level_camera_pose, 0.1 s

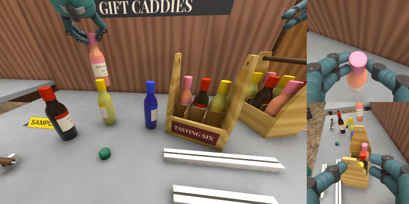R 307 -55 268, -84 51 20, 24 1 97, 34, tips 0 -26 145, 12 25 146, -12 25 146. L -210 -27 408, -21 57 79, 96 0 26, 20, tips 0 19 145, 12 -18 147, -12 -18 147. Base. Head 2 29. Camera 285, 0 48 88, 100 0 0
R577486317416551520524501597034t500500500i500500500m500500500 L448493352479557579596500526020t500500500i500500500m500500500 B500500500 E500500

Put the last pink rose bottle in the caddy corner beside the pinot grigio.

L455483348494557582600500508005t500477489i500520492m500520491
